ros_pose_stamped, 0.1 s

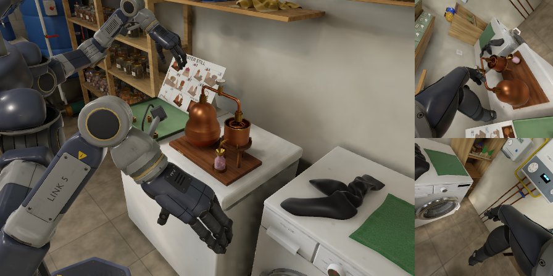R 312 -528 316, 5 1 -100, 71 -70 3, 96, tips 15 -12 123, 21 106 124, 4 106 125, -13 107 122, -28 104 102. L 550 165 384, 33 15 -93, -47 88 -2, 73, tips 15 -2 125, 24 -91 126, 6 -90 126, -10 -40 66, -22 -39 60. Base. Camera 169 -837 712, 40 75 -53, 89 -46 2
right_pose: {position: {x: 0.3118, y: -0.5281, z: 0.3162}, orientation: {x: 0.922, y: 0.386, z: 0.022, w: 0.006}}
right_gripper: {position: 0.0960}
right_thumb: {thumb_x: 0.0150, thumb_y: -0.0120, thumb_z: 0.1231}
right_index: {index_x: 0.0211, index_y: 0.1056, index_z: 0.1242}
right_middle: {middle_x: 0.0040, middle_y: 0.1063, middle_z: 0.1253}
right_ring: {ring_x: -0.0125, ring_y: 0.1067, ring_z: 0.1216}
right_little: {little_x: -0.0281, little_y: 0.1044, little_z: 0.1022}
left_pose: {position: {x: 0.5496, y: 0.1647, z: 0.3837}, orientation: {x: -0.239, y: 0.953, z: 0.034, w: 0.182}}
left_gripper: {position: 0.0733}
left_thumb: {thumb_x: 0.0148, thumb_y: -0.0023, thumb_z: 0.1246}
left_index: {index_x: 0.0237, index_y: -0.0908, index_z: 0.1256}
left_middle: {middle_x: 0.0061, middle_y: -0.0904, middle_z: 0.1256}
left_ring: {ring_x: -0.0097, ring_y: -0.0400, ring_z: 0.0658}
left_little: {little_x: -0.0215, little_y: -0.0385, little_z: 0.0596}
base: {forward: 0.0000, left: 0.0000, turn_left: 0.000}

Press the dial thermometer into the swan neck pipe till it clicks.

finished: true
